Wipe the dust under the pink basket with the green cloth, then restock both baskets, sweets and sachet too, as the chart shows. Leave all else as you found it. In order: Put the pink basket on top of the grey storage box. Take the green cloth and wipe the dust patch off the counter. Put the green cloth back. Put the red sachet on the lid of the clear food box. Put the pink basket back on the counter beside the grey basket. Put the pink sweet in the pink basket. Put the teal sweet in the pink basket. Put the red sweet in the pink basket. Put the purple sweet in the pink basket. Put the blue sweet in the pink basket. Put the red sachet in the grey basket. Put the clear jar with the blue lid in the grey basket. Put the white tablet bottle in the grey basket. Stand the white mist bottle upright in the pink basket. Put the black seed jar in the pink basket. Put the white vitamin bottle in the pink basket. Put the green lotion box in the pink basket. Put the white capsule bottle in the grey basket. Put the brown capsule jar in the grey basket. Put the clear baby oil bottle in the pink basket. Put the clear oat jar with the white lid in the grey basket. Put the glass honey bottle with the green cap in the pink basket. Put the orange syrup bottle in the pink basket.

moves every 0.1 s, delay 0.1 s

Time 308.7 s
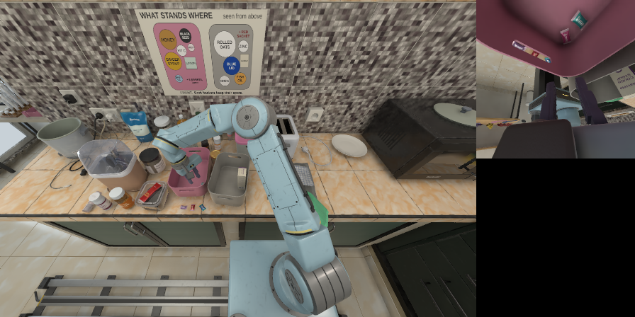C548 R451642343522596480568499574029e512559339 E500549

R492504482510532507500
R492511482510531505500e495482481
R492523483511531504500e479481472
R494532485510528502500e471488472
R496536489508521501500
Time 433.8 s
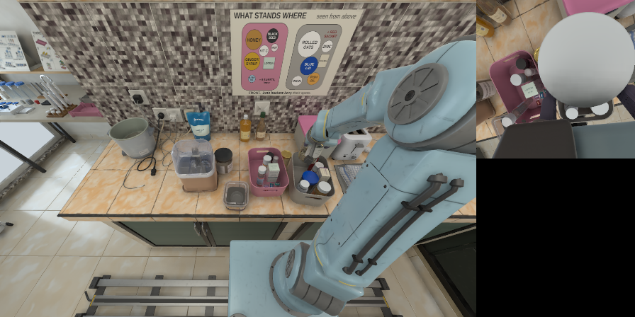C548 R572614374508587549599500484070e555519287 E500549

R500501500
R500510500501500499500
R500520500
R500527500501500500500
R500531500
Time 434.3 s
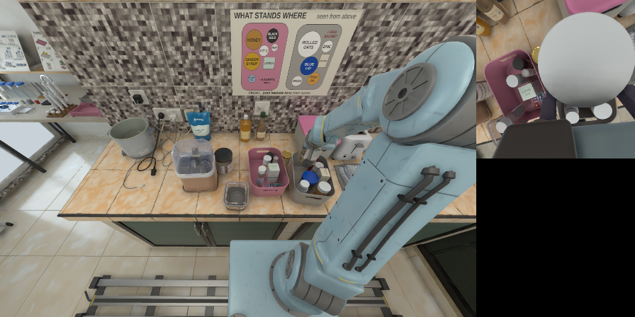C548 R571620374508586550599500484070e556520290 E500549

R500534499
R500533500
R500533499
R500532500
R500526500
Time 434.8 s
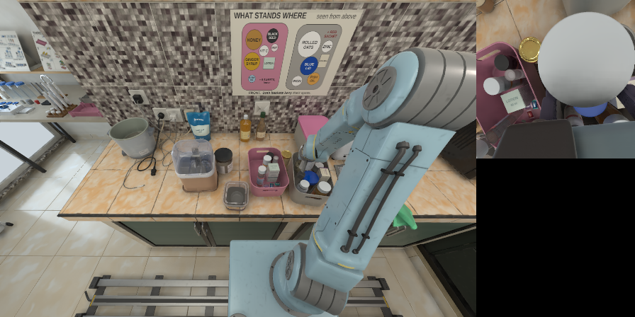C548 R571639374508586551599500484070e560525304 E500549

R500520499
R500515499
R500511499
hold
R500501499
